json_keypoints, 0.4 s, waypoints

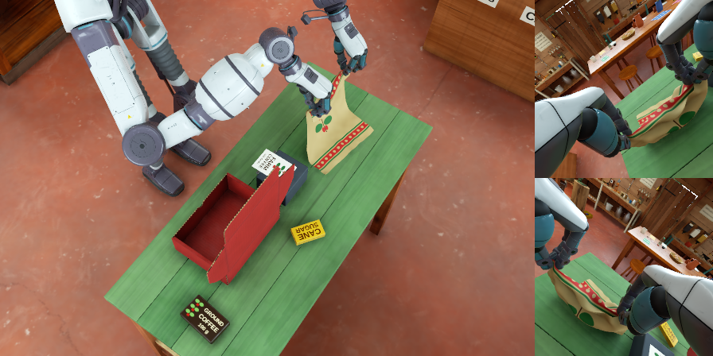R 683 21 185, 1 0 -100, 99 14 1, 0, tips 21 55 150, 30 65 154, 5 68 154. L 681 209 177, 0 0 -100, -99 13 0, 0, tips 20 -48 153, 31 -65 155, 7 -64 154. Base. Camera 1159 -896 1565, -28 40 -87, 81 58 0
{"right": {"points": [681.3, 20.4, 305.3, 672.8, 19.4, 185.2, 692.6, 22.1, 185.4], "thumb": [20.8, 54.8, 150.2], "index": [29.6, 65.4, 153.9], "middle": [5.4, 67.8, 153.5]}, "left": {"points": [680.9, 208.3, 296.9, 671.5, 209.9, 176.8, 691.3, 207.4, 176.9], "thumb": [19.8, -47.7, 153.5], "index": [30.5, -64.8, 155.3], "middle": [6.6, -63.9, 154.2]}, "base": [0.0, 0.0, 0.000]}

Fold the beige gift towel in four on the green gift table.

{"right": {"points": [631.2, 20.0, 265.4, 622.1, 18.7, 145.4, 641.9, 21.4, 145.5], "thumb": [24.9, 75.9, 140.9], "index": [28.7, 47.4, 145.6], "middle": [6.3, 59.0, 149.3]}, "left": {"points": [629.5, 207.9, 257.9, 619.6, 209.5, 137.9, 639.4, 207.0, 137.9], "thumb": [25.0, -81.2, 139.0], "index": [28.7, -42.1, 145.4], "middle": [6.7, -53.6, 148.5]}, "base": [0.0, -0.2, 0.000]}
